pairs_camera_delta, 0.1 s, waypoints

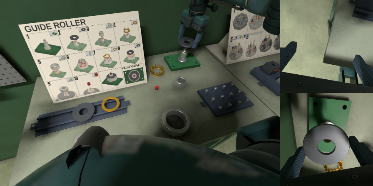R 229 -253 628, -1 62 79, 53 67 -52, 85. L -416 137 300, 0 62 78, 96 -23 18, 110. Base. Head -17 52. Camera 466, 0 -62 -78

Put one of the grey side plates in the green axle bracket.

R: position x=+2 y=+20 z=+20 rotation rx=-0.5 ry=+0.0 rz=-0.3 grip=-5 | L: position x=+0 y=+0 z=+0 | base forward=+1 left=+0 turn_left=+0.0 | head pan=+0.3 tilt=-0.1
